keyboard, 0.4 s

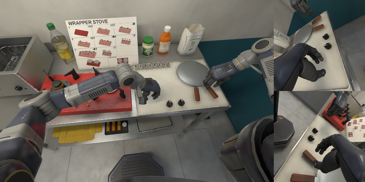R 385 532 372, 0 100 0, -99 0 -10, 23, tips 15 28 124, 24 66 125, 6 66 125, -10 40 66, -21 39 60. L 67 556 316, -1 100 -1, -93 -1 -36, 23, tips 14 -28 125, 23 -66 126, 6 -66 125, -10 -40 66, -21 -39 59. Base. Head -7 57. Camera 666, 0 84 54, 100 0 0

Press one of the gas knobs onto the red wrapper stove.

L> d94 f41 w10 e12
